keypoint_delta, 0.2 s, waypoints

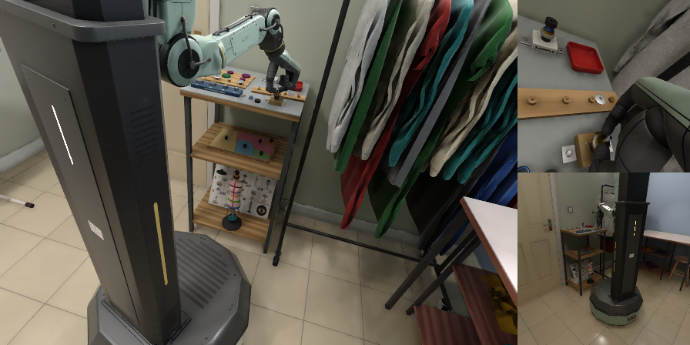R 117 351 954, -1 100 -1, 80 2 60, 6, tips 22 36 129, 24 71 131, 8 53 79, -13 49 71. Base. Camera 1209, 8 60 80, 99 -13 0

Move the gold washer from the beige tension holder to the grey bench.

R500500500505501504495500496t501507497i501493497m500500497r500501497 B500500500
